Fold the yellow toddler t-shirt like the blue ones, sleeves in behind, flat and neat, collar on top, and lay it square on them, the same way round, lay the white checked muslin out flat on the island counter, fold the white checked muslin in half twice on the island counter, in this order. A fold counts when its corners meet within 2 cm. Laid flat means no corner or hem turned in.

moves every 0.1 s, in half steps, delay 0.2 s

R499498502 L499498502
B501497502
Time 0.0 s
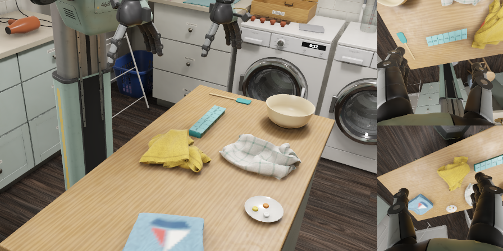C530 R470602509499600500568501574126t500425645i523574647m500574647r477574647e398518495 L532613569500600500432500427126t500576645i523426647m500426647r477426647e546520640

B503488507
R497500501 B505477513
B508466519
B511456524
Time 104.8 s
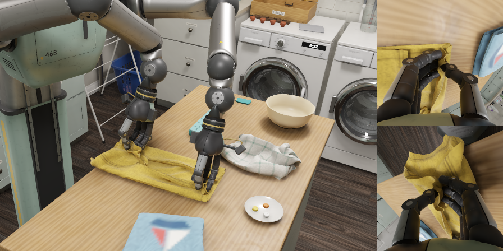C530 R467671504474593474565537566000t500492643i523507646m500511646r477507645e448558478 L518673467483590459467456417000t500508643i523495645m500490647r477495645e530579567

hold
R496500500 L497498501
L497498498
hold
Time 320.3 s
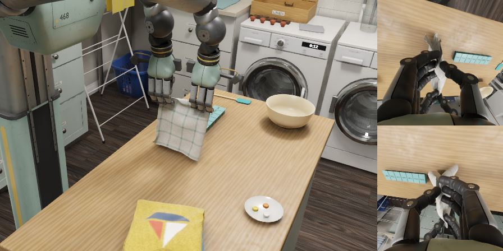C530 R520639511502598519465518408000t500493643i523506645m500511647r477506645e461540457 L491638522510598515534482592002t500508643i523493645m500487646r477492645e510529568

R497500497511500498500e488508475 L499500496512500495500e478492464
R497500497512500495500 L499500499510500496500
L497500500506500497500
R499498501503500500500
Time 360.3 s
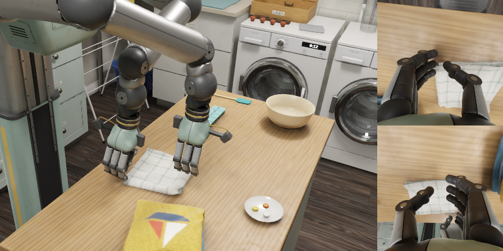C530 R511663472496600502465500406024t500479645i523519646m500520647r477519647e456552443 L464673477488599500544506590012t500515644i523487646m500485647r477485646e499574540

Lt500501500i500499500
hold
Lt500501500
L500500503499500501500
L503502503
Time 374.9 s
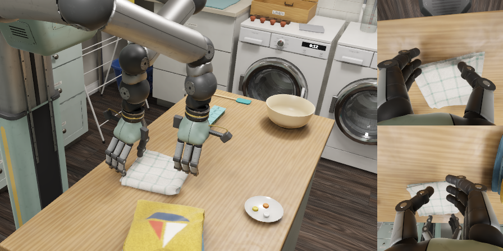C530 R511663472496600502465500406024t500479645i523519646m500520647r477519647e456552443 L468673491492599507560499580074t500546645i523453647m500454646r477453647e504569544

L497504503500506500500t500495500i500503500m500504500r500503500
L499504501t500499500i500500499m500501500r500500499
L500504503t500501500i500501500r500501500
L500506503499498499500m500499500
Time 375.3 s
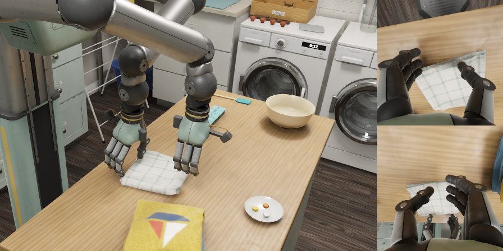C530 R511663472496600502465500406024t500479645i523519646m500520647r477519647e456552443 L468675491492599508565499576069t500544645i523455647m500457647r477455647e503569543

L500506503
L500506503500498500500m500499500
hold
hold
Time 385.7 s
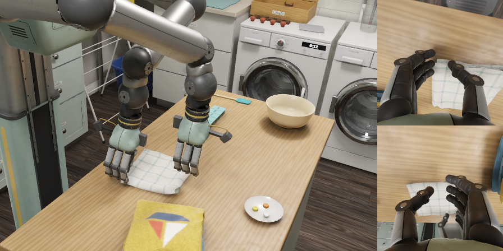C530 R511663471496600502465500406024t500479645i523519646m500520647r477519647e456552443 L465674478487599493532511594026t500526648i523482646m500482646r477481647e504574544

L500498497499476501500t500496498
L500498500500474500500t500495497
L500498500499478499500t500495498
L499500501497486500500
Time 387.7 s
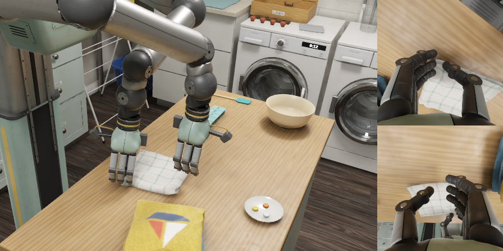C530 R511663472496600502465500406024t500479645i523519646m500520647r477519647e456552444 L465676476490599487501513599009t500512642i523486645m500486645r477486645e504579546

Li500502500m500502500
Lt500499500
Lt500501501i500500501m500500501r500502501
Lt500503502r500501501
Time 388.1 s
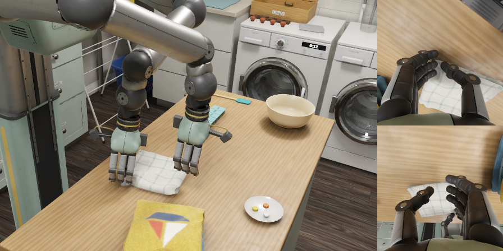C530 R511663472496600502465500406024t500479645i523519646m500520647r477519647e456552443 L465676476490599487501513599004t500509642i523488645m500488645r477487645e504579546

L497502506493500501500t500504502i500499501m500499501
L498504510477504502500
L498502513466506504500e545518573
L498502513460506504500e545520581
L498502510460504504500t500504502e537530585
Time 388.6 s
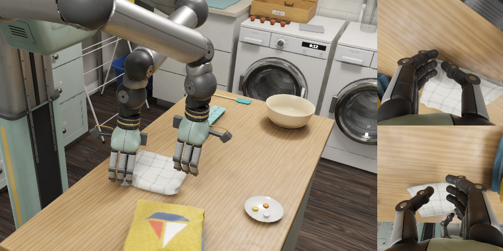C530 R511663471496600502465500406024t500479645i523519646m500520647r477519647e456552443 L465676476489597476502524597006t500510642i523487646m500487646r477488646e510581555

L497500508462504503500
L497496506472504502500r500499500
L497488503494500500500t500507502i500498500m500498500r500497500
L499484499513498499500t500508502i500497500
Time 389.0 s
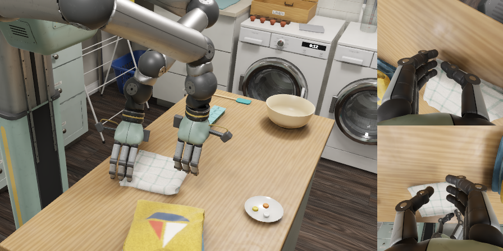C530 R511663472496600502465500406024t500479645i523519646m500520647r477519647e456552443 L465675477486586451504550587006t500511643i523487646m500487646r477488646e517587571

L497482494520498498500t500506502
L497484497520500498500t500504501i500497500m500497500r500496500
L499490501514504498500t500503500i500497500m500496500
L501494504510510496500t500503500i500497500r500496500
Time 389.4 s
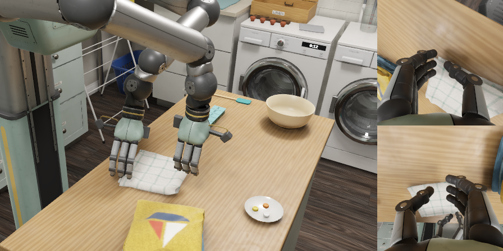C530 R511663472496600502465500406024t500479645i523519646m500520647r477519647e456552443 L465672477487590459504542591015t500518645i523485646m500485646r477485646e515582564

L502496509510512496500t500504500i500495500m500496500r500496500
L502496509510512496500t500503500i500497500
L502496511509510495500t500505500i500495500m500495500r500495500
L504496513509510495500t500503500i500497500m500497500r500497500
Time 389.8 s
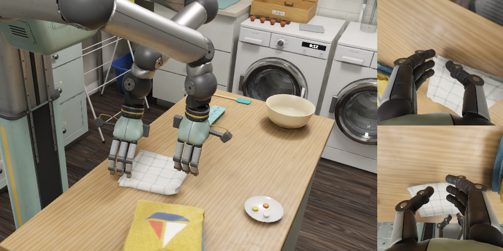C530 R511663472496600502465500406024t500479645i523519646m500520647r477519647e456552444 L466671478487594468512534593023t500521645i523480646m500481646r477481646e513578559

L505496514510512496500t500505500i500495500m500495500r500495500
L506496519510512496500t500503500i500498500m500498500r500498500
L508496520509512498500t500505500i500495500m500495500r500495500e499480493
L507498523509512498500t500503500i500498500m500497500r500497500
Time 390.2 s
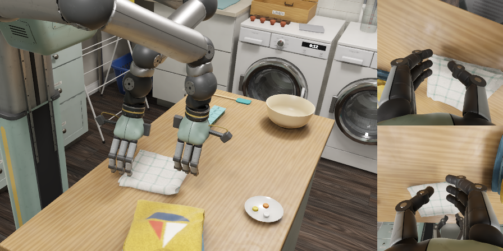C530 R511663472496600502465500406024t500479645i523519646m500520647r477519647e456552443 L467671481487596476521527594032t500526645i523476646m500476646r477476646e512575557

L507498526510510496500t500505500i500495500m500495500r500495500
L509498527510510496500t500502500i500498500m500498500r500498500
L510498529510512496500t500505500i500495500m500495500r500495500
L510498532510512496500t500503500i500498500m500498500r500498500
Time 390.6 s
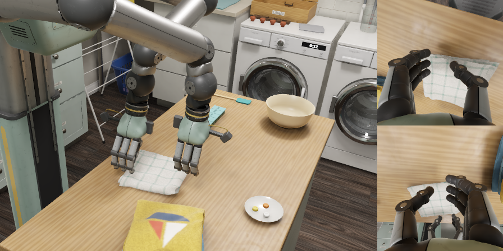C530 R511663472496600502465500406024t500479645i523519646m500520647r477519647e456552443 L469671486488598483529519594041t500530645i523472646m500471646r477471646e512572556

L511496533509512495500t500505500i500495500m500495500r500495500
L514498536507512496500t500502500i500498500m500498500r500498500
L515498537509510498500t500505500i500495500m500495500r500495500
L515498540510510496500t500503500i500498500m500498500r500498500
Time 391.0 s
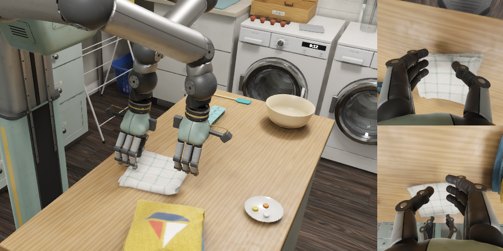C530 R511663472496600502465500406024t500479645i523519646m500520647r477519647e456552443 L472670492490599491539512591048t500534645i523468646m500468646r477468646e513569557

L514498539510512496500t500506500i500495500m500495500r500495500
L514498542510512496500t500502500i500498500m500498500r500498500e504486504
L516498545510510496500t500505500i500495500m500495500r500495500e505484509
L513500537507508496500t500507500i500493500m500493500r500493500e504486507
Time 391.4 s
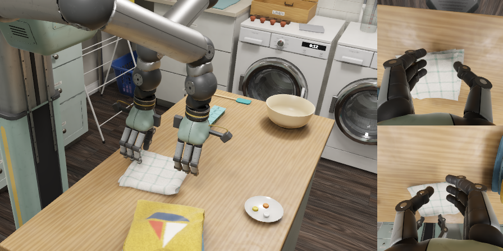C530 R511663472496600502465500406024t500479645i523519646m500520647r477519647e456552443 L475670501492600499547504588056t500538645i523464646m500464646r477464646e514566559

L506498519t500509500i500491500m500491500r500491500e503494503
L501498507
hold
hold
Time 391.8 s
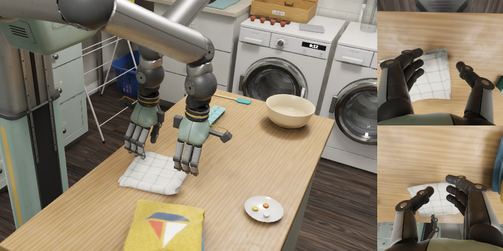C530 R511663472495600502465500406024t500479645i523519646m500520647r477519647e456552443 L478670507494600503551500586071t500545645i523456647m500456646r477456646e515565561

hold
R496502522500498497500
R497508544
R498510551499496499500
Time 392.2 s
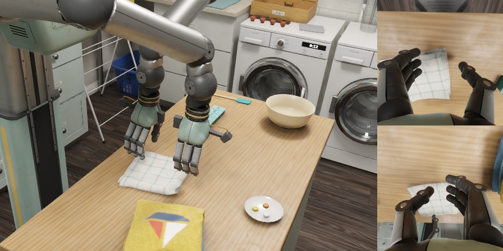C530 R511663473496600502466501406024t500479645i523519646m500520647r477519647e456552444 L478671507494600504551500586076t500547645i523454646m500454646r477454646e515565560

R496510549499496499500
R497510547499496499500
R497510541499498499500
R497510535500498497500
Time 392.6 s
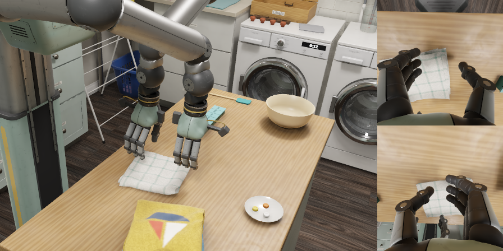C530 R511666484497600501468500405024t500479645i523519646m500520647r477519647e459554448 L478670507494600504551500586076t500547645i523454646m500454646r477454646e515565560

R496512531500496497500
R496512528499496499500
R496512522499496499500
R498512515
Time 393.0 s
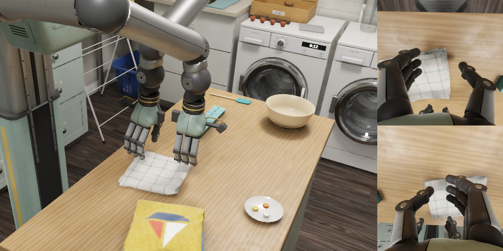C530 R510669491498600500470500404024t500479645i523519646m500520647r477519647e462556452 L478670507494600504551500586076t500547645i523454646m500454646r477454646e515565560

R497512511499498499500
R497514506499498499500
R497516503
R499516501
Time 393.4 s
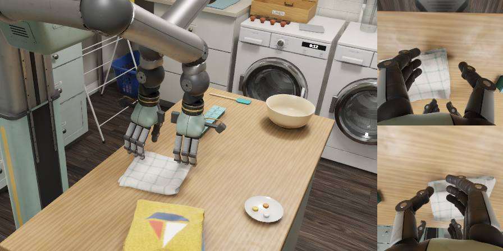C530 R510672493499600500472500404024t500479645i523519646m500520647r477519647e463559454 L478670507494600504551500586076t500547645i523454646m500454646r477454646e515565560

R499518501
R497516503
R498514504
R499510501
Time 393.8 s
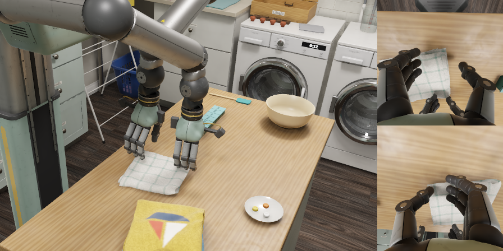C530 R510676493499600500472499404024t500479645i523519646m500520647r477519647e463561454 L478670507494600504551500586076t500547645i523454646m500454646r477454646e515565560

R499506501
hold
hold
R497500500r500501500
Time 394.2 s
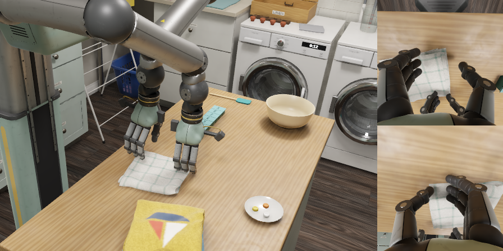C530 R510678493499600500472500404024t500479645i523519646m500520647r477519646e464562455 L478670507494600504551500586076t500547645i523454646m500454646r477454646e515565560

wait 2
R499492501
R499486501r500501501
R499482501
R499480501
R499480501
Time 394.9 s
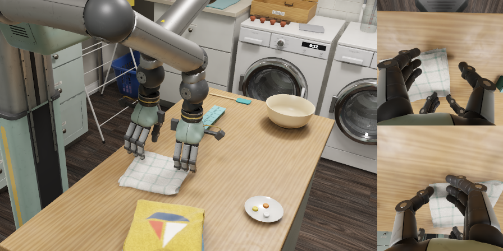C530 R510676493499600500472499404024t500479645i523519646m500520647r477520647e463561454 L478671507494600504551500586076t500547645i523454646m500454646r477454646e515565560

R497482500t500498500i500502500m500502500r500501499
R497482500i500503500r500502499
R497482497500502500500i500502500r500501500
R499482493t500496500i500504500m500504500r500504500
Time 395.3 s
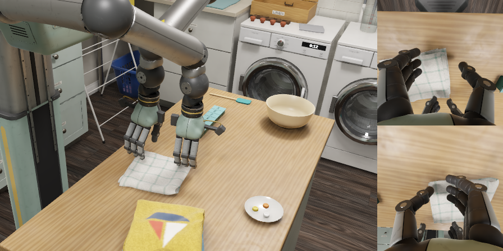C530 R510672493500600500472500404025t500478645i523520646m500521647r477521647e463559454 L478670507494600504551500586076t500547645i523454646m500454646r477454646e515565560

R501482489501504499500t500498500i500502500m500502500r500502500
R501480486t500495500i500504500m500504500r500505500e495484494
R501480483500502500500t500498500i500501500m500501500r500501500
R501480480500502500500t500496500i500504500m500504500r500504500
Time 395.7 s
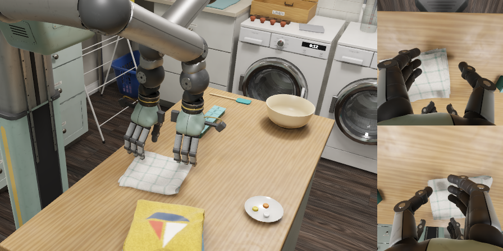C530 R510668491500600500470500405031t500475645i523524647m500524647r477524646e461555451 L478671507494600504551500586076t500547645i523454646m500454646r477454646e515565560

R501482480500504500500t500499500i500502500m500502500r500501500
R501482477t500496500i500505500m500505500r500504500
R502482476500502500500t500493500i500506500m500506500r500506500
R501488486500502500500t500494500r500506500
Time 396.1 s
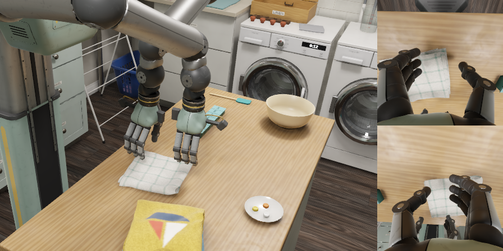C530 R511664487500600500468500405038t500472645i523527647m500527647r477527647e459553449 L478670507494600504551500586076t500547645i523454646m500454646r477454646e515565561

hold
hold
Ri500501500m500501500
R499496501t500498500i500502500m500502500r500501500 Lt500502500i500498500m500499500r500499500
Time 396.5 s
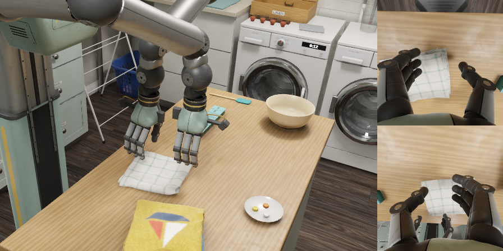C530 R511663484500600501467501405048t500466645i523532647m500532647r477533647e459552448 L478670507494600504551500586076t500547645i523454646m500454646r477454646e515565561

R497486500t500497500i500503500m500503500r500503500 L500488506t500503500i500497500m500498500r500498500
R496476498t500498500i500501500m500501500r500501500 L501476510t500502500i500499500m500499500
R494470500t500496500i500504500m500504500r500504500 L501472513499500499500t500504500i500496500m500496500r500496500
R492470500t500498500i500502500m500502500r500501500 L501472513t500501500i500499500m500499500r500499500
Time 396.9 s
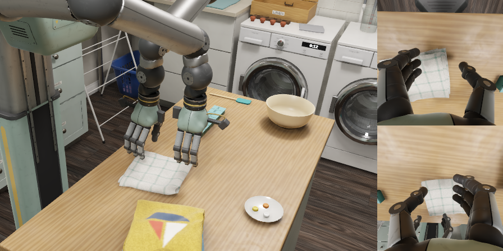C530 R511661484500600501467501405052t500465645i523534647m500534647r477534647e458550447 L478669508494600504551500586078t500549645i523452647m500453646r477453646e516563562

R489472497t500495500i500505500m500505500r500505500 L502472514500500497500t500504500i500496500m500496500r500496500
R489470494t500498500i500501500m500501500r500501500 L502472514t500501500i500499500m500499500r500499500
R489472494t500496500i500504500m500504500r500504500 L504474516499500499500t500504500i500496500m500496500r500496500
R488474492t500498500i500501500m500501500r500502500 L504474516t500501500i500499500m500499500r500499500
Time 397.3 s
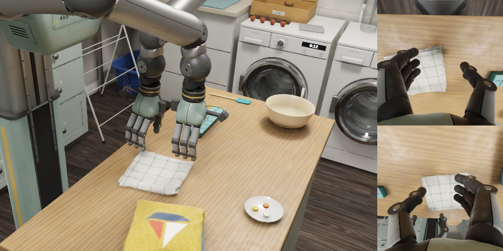C530 R510655483500600501467501405059t500461645i523538647m500537647r477537647e455546445 L479663511496600503551499586084t500551645i523450647m500450646r477450646e517559565

R488472492t500495500i500505500m500505500r500505500 L502474517t500504500i500497500m500496500r500496500
R488472492t500498500i500501500m500501500r500501500 L503474519499500499500t500501500i500499500m500499500r500499500
R485476492t500496500i500504500m500504500r500504500 L505476520t500504500i500496500m500496500r500496500e503476519
R482474492t500498500i500501500m500501500r500501500 L505476520t500501500i500499500m500499500r500499500e501466516
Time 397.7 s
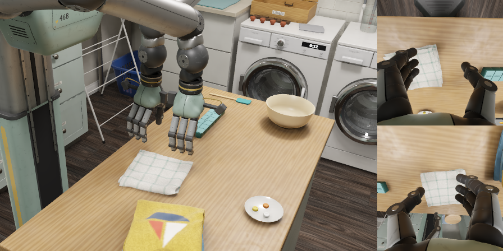C530 R508649481500600501467501405065t500458645i523541647m500540647r477541647e452542443 L480657514496600502551500586089t500554645i523447647m500447647r477447646e519555569

R479474489t500495500i500505500m500505500r500505500 L505474520t500504500i500496500m500496500r500497500e502470520
R478476488t500499500i500502500m500502500r500501500 L503474521501500499500t500501500i500499500m500499500r500499500
R475476485t500496500i500504500m500504500r500504500 L505476523t500505500i500496500m500496500r500496500
R472474482t500498500i500501500m500501500r500502500 L506476524499500499500t500502500i500499500m500499500r500499500
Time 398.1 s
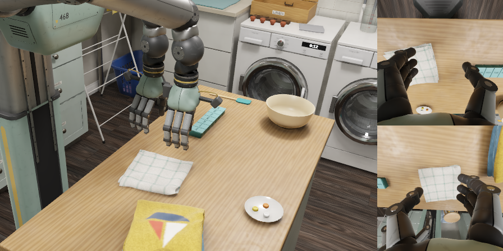C530 R504643479500600501467501405071t500455645i523544647m500544647r477544647e448539439 L482652518497600502551500586094t500556645i523445647m500445647r477445646e519549574

R470476482t500495500i500505500m500505500r500505500 L506476524t500504500i500496500m500496500r500496500
R468476483t500498500i500501500m500501500r500501500 L506474524t500501500i500499500m500499500r500499500
R465476480t500496500i500504500m500504500r500504500 L506474524t500504500i500496500m500496500r500496500e498466524
R463476477t500498500i500501500m500501500r500501500 L506476527t500502500i500499500m500499500r500499500e492456521
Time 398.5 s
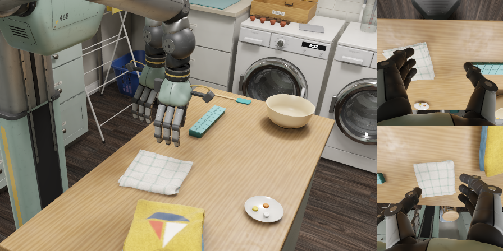C530 R498638475500600501467501405078t500452645i523547647m500547647r477547647e442536434 L483647523498600501551500586100t500559645i523442647m500442647r477442647e520545580

R460478477t500495500i500505500m500505500r500505500 L506476527t500505500i500496500m500496500r500496500e496466528
R459478476t500499500i500501500m500501500r500501500 L506476530499500499500t500502500i500499500m500499500r500499500
R457478474t500496500i500504500m500504500r500504500 L509476530t500504500i500496500m500496500r500496500
R454476474t500499500i500501500m500501500r500501500 L509478530t500501500i500499500m500499500r500499500
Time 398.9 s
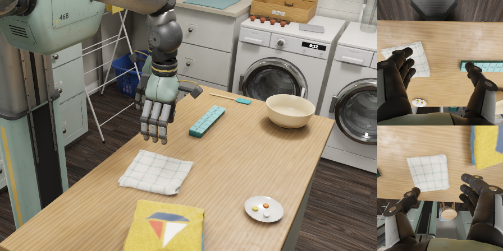C530 R490633470500600501467501405084t500448645i523550647m500550647r477550647e433533428 L485642529498600501551500586106t500563645i523439647m500439647r477439647e520538587

R453478472t500496500i500504500m500504500r500504500 L507478531t500504500i500496500m500496500r500496500
R450478469t500499500i500501500m500501500r500501500 L508476533t500501500i500499500m500499500r500499500
R446478468499500501500t500496500i500504500m500504500r500504500e447490478 L508476533t500504500i500496500m500496500r500496500
R446478468t500498500i500501500m500501500r500501500e444490481 L508478533t500501500i500499500m500499500r500499500
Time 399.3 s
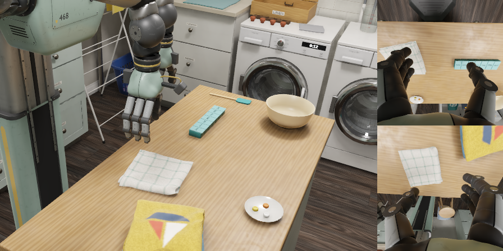C530 R480629463500600501467501405089t500446645i523553647m500553647r477553647e421531422 L487637536499600500551500586113t500566645i523436647m500436647r477436647e520535596

R445480466t500495500i500504500m500504500r500504500 L508478536500500497500t500504500i500496500m500496500r500496500
R444480465t500498500i500501500m500501500r500501500 L510478537t500501500i500499500m500499500r500499500
R444480465t500496500i500504500m500504500r500504500e431488484 L510478537t500504500i500496500m500496500r500496500
R445482466t500493500i500507500m500507500r500507500e435486491 L510480534t500506500i500494500m500494500r500494500
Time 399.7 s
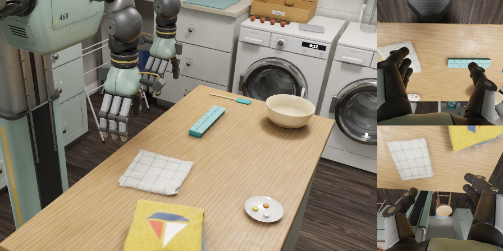C530 R468624456500600501468501405095t500443645i523555647m500555647r477555647e407531417 L490632543500600500551500586119t500569645i523432647m500432647r477432647e519532606

R465488483t500490500i500510500m500510500r500510500e466496496 L506488522
R489496497t500489500i500511500m500511500r500511500e496502498 L500496508
Rt500488499i500511499m500511499r500511499e507498502
Rt500493500i500508499m500508499r500508499
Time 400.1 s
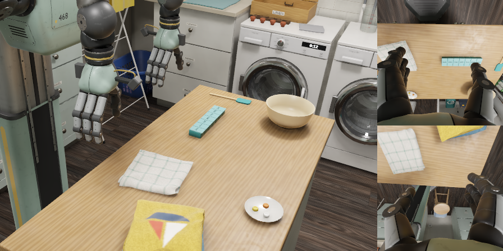C530 R459621450500600501468501405111t500435645i523564647m500564647r477564647e397529416 L491629548500600500551500586126t500575645i523426647m500426647r477426646e517531612

Rt500494500r500504500
Rt500497500
hold
hold
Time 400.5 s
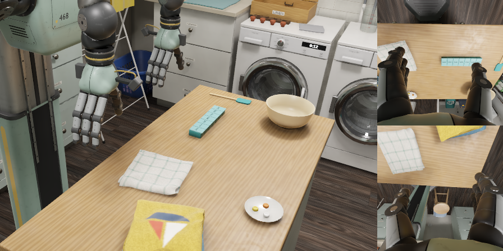C530 R460622450500600501468500405126t500425645i523574646m500574646r477574646e398529416 L492629548500600501551499586126t500576645i523426647m500426647r477426647e518531612

hold
hold
hold
hold
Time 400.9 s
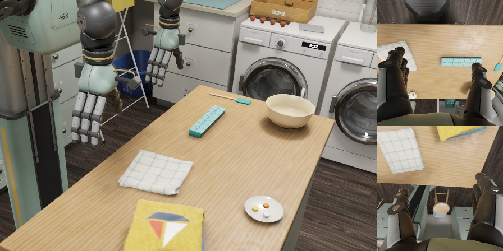C530 R459621450500600501468500405126t500424645i523574646m500574646r477574647e398529416 L492629548500600501551499586126t500576645i523426647m500426647r477426647e518531612

hold
hold
hold
hold
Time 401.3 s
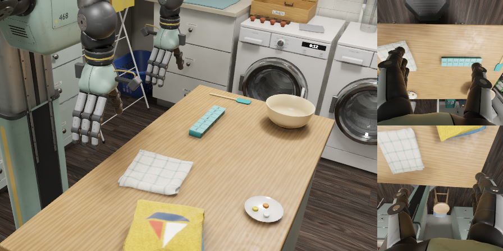C530 R459621450500600501468500405126t500424645i523574646m500574646r477574647e398529416 L492629548500600501551499586126t500576645i523426647m500426647r477426647e518531612

hold
hold
hold
hold
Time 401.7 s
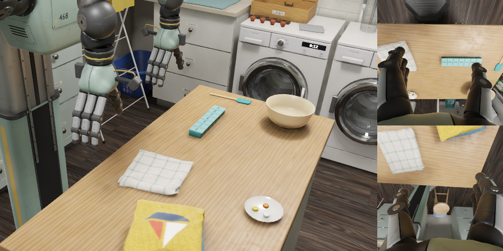C530 R459621450500600501468500405126t500424645i523574646m500574646r477574647e398529416 L492629548500600501551499586126t500576645i523426647m500426647r477426647e518531612

done
